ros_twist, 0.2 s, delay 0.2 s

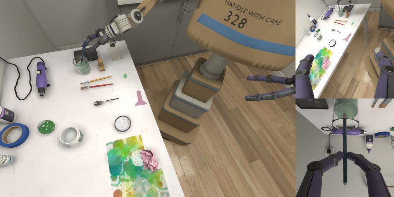R 259 -662 180, 61 -66 -44, 74 68 0, 3, tips 0 -10 146, 0 10 146. L 276 67 377, 6 -79 -60, -92 19 -34, 126, tips 0 75 146, 0 -74 147. Camera 643 -161 718, -44 -13 -89, -43 90 9

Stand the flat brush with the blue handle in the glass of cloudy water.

right_twist: {linear: {x: 0.001, y: 0.000, z: -0.043}, angular: {x: 0.00, y: 0.00, z: 0.00}}
right_gripper: {position: 0.000}
right_thumb: {thumb_x: 0.000, thumb_y: 0.000, thumb_z: 0.000}
right_index: {index_x: 0.000, index_y: 0.000, index_z: 0.000}
left_twist: {linear: {x: 0.000, y: 0.000, z: 0.000}, angular: {x: 0.00, y: 0.00, z: 0.00}}
left_gripper: {position: 0.126}
left_thumb: {thumb_x: 0.000, thumb_y: 0.000, thumb_z: 0.000}
left_index: {index_x: 0.000, index_y: 0.000, index_z: 0.000}
